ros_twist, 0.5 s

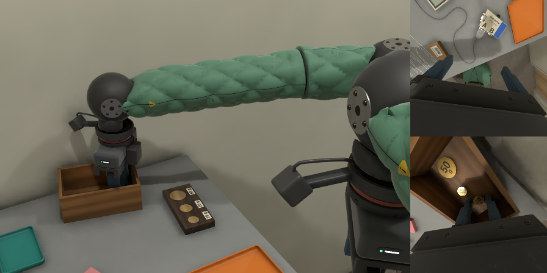R 1106 -217 23, 3 0 -100, 0 -100 0, 32. L 707 143 235, 0 0 -100, 0 -100 0, 110. Camera 803 497 619, 15 -84 -53, -98 -18 1

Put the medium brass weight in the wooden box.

right_twist: {linear: {x: -0.001, y: -0.001, z: 0.169}, angular: {x: 0.00, y: 0.00, z: 0.00}}
right_gripper: {position: 0.032}
left_twist: {linear: {x: 0.000, y: 0.000, z: 0.000}, angular: {x: 0.00, y: 0.00, z: 0.00}}
left_gripper: {position: 0.110}
